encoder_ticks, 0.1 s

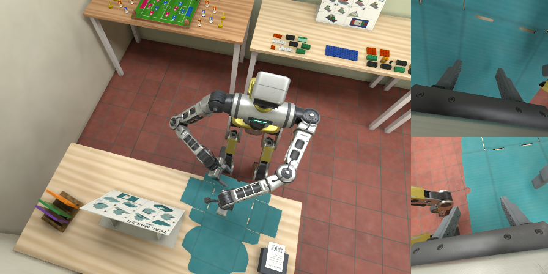R joints 13 47 -29 130 -111 70 -37, 343 -95 832, 17 66 -73, 98 -11 13, 78. L joints 83 -9 -92 49 -95 85 -38, 503 -81 832, 0 0 -100, -99 12 0, 66. Torso joints 352. Base. Camera 752 -83 2188, -41 -13 -90, -24 97 -2
2201,2583,1718,3529,783,2841,1630,78,2990,1943,1001,2610,970,3011,1614,66,352,0,0,2048

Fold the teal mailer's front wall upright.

2183,2581,1713,3516,769,2818,1608,78,2976,1939,993,2594,963,2997,1605,66,352,0,0,2048
